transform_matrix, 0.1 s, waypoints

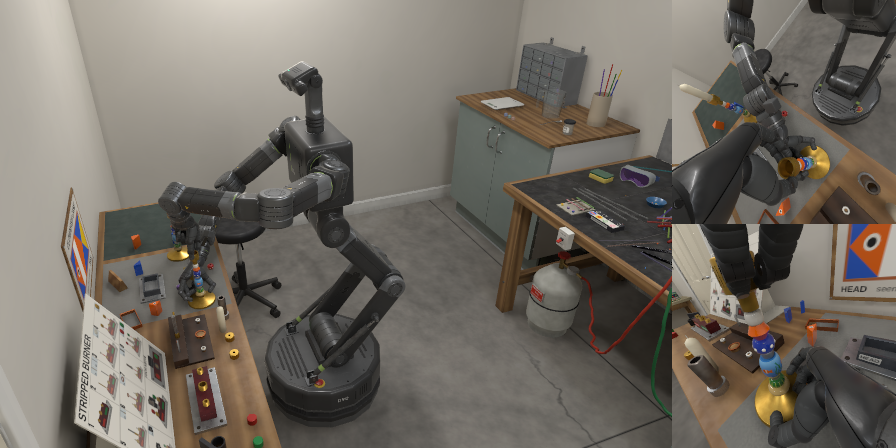R 486 240 865, -24 69 -69, 94 34 1, 37, tips 15 11 112, 15 82 113, 6 43 74, -10 40 66, -22 39 60. L 486 240 1035, 10 29 -95, 27 91 31, 25, tips 15 -26 124, 24 -67 125, 6 -66 125, -10 -42 56, -22 -42 51. Base. Camera 522 1670 1943, -29 -81 -51, -94 34 -1
right matrix: -0.242 0.940 -0.242 0.486 0.643 0.342 0.685 0.240 0.727 0.010 -0.687 0.865; gripper: 0.037; thumb: 0.015 0.011 0.112; index: 0.015 0.082 0.113; middle: 0.006 0.043 0.074; ring: -0.010 0.040 0.066; little: -0.022 0.039 0.060
left matrix: -0.958 0.269 0.098 0.486 0.286 0.912 0.295 0.240 -0.010 0.311 -0.951 1.035; gripper: 0.025; thumb: 0.015 -0.026 0.124; index: 0.024 -0.067 0.125; middle: 0.006 -0.066 0.125; ring: -0.010 -0.042 0.056; little: -0.022 -0.042 0.051
base: 0.000 0.000 0.000

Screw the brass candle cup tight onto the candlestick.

right matrix: -0.237 0.941 -0.240 0.485 0.659 0.337 0.672 0.238 0.714 0.001 -0.700 0.855; gripper: 0.038; thumb: 0.010 0.011 0.113; index: 0.014 0.086 0.115; little: -0.021 0.039 0.060
left matrix: -0.798 0.572 0.187 0.485 0.602 0.759 0.247 0.241 -0.001 0.309 -0.951 1.035; gripper: 0.011; thumb: 0.017 -0.038 0.122; index: 0.023 -0.061 0.124; middle: 0.006 -0.060 0.123; ring: -0.011 -0.042 0.057; little: -0.022 -0.042 0.050
